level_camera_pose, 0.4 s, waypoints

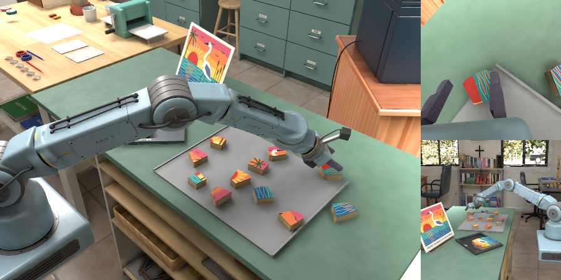R 343 689 822, 77 64 3, 4 0 -100, 65. Base. Camera 754, 0 59 81, 100 1 0
R586672456577564503504500400065 B500500500

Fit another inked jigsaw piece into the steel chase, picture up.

R586676456577564503504500400065
